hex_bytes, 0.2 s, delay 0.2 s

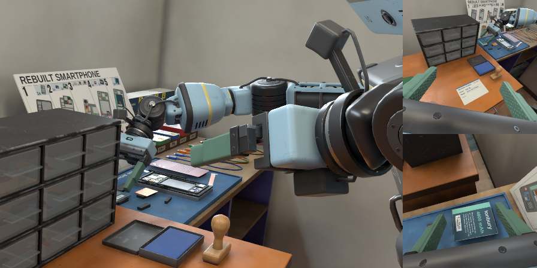R -169 369 1035, -33 67 -67, -90 0 44, 86. L 64 131 475, -51 42 75, 85 13 50, 110. Base. Camera 419, 2 22 97, 99 -10 0

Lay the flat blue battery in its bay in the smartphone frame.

79B7FD862800800800382800800800800800800000800800800
